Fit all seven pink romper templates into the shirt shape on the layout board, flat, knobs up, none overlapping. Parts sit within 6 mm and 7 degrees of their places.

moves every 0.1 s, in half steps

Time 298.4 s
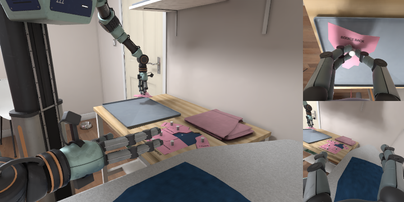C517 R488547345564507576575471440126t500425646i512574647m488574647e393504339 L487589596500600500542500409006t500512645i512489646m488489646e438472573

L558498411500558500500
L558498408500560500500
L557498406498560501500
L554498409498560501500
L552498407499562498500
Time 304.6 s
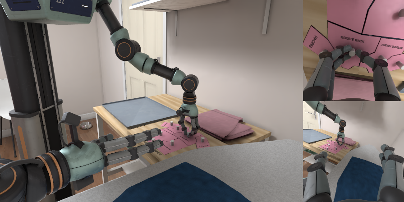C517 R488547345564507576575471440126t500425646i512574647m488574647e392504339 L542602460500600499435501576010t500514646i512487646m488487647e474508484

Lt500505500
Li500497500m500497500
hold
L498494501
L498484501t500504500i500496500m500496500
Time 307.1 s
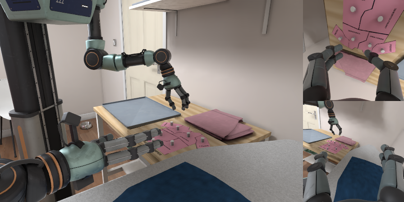C517 R488547345564507576575471440126t500425646i512574647m488574647e393504339 L531570464531594487440530575053t500536646i512466646m488466647e436519491

hold
hold
hold
hold
hold
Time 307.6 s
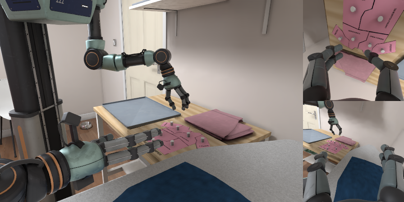C517 R488547345564507576575471440126t500425646i512574647m488574647e393504339 L531570464531594487440530575053t500536646i512466646m488466647e436519491

done
